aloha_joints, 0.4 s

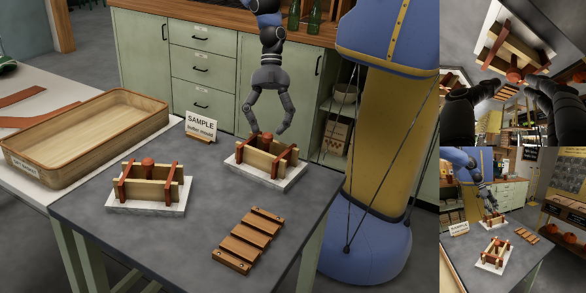R joints 102 36 -115 125 -45 -22 36, 698 -6 944, 36 37 -86, -71 71 0, 46, tips 0 -35 177, 15 34 178, -15 34 178. Torso joints 720. Camera 1431 640 1493, -55 -64 -54, -76 64 1
[1.778, 0.622, -2.008, 2.173, -0.787, -0.383, 0.629, 0.30, 0.000, -0.035, 0.177, 0.015, 0.034, 0.178, -0.015, 0.034, 0.178, 0.720]

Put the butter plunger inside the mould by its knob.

[1.888, 0.696, -1.987, 2.278, -0.852, -0.315, 0.698, 0.30, 0.000, -0.035, 0.177, 0.015, 0.034, 0.178, -0.015, 0.034, 0.178, 0.719]
